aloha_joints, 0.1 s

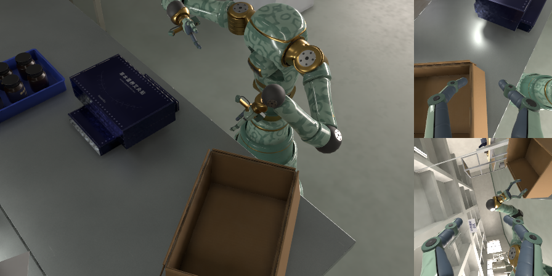R joints 88 72 -56 129 -39 26 -21, 339 -67 443, 27 96 0, -18 5 -98, 52, tips 0 -32 96, 0 31 97. L joints 55 53 -18 123 -92 97 -101, 383 164 279, 34 -48 -81, -89 -45 -11, 40, tips 0 25 96, 0 -25 97. Torso joints 336. Camera 1057 797 1261, -44 -49 -75, -76 65 1
[0.959, 0.919, -0.319, 2.140, -1.609, 1.698, -1.770, 0.48, 0.000, 0.025, 0.096, 0.000, -0.025, 0.097, 1.538, 1.254, -0.978, 2.258, -0.689, 0.450, -0.367, 0.63, 0.000, -0.032, 0.096, 0.000, 0.031, 0.097, 0.336]

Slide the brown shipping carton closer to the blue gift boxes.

[1.039, 0.916, -0.427, 2.087, -1.608, 1.737, -1.754, 0.48, 0.000, 0.026, 0.096, 0.000, -0.025, 0.097, 1.612, 1.316, -1.066, 2.242, -0.973, 0.642, -0.422, 0.63, 0.000, -0.032, 0.096, 0.000, 0.032, 0.096, 0.336]
